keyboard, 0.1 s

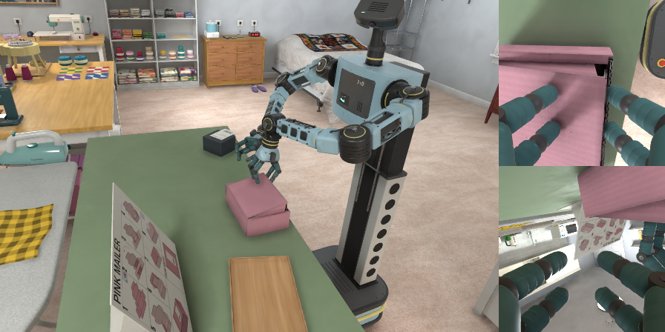R -1 667 1278, -48 15 -87, 84 -20 -50, 25, tips 19 -20 131, 19 21 131, -19 20 131, -19 -20 131. L 77 690 1141, -13 99 -5, 92 14 36, 39, tips 19 27 131, 19 -28 131, -19 -28 130, -19 27 131. Base. Camera 1655, 2 49 87, 100 -4 0

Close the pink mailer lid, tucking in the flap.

R> a2 w22 i3 q1 j5 x1 L> d1 f3 w1 i1 l1 x17 thumb 0 1 1 index 0 -1 1 middle 0 -1 1 ring 0 1 1
